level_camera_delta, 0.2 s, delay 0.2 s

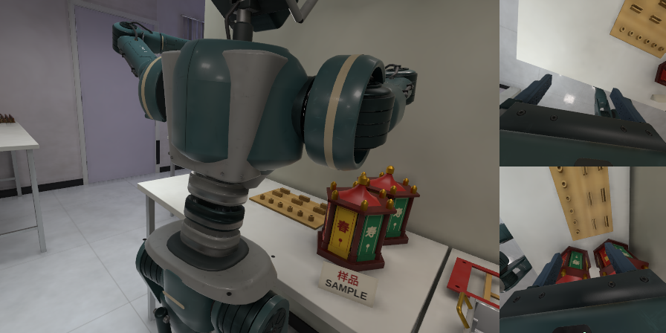R 279 146 961, 0 100 1, 70 -1 71, 80. L -134 83 1049, 1 100 0, 81 -1 -58, 110. Base. Camera 463, 2 27 96, 100 -9 0

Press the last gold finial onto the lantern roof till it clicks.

done
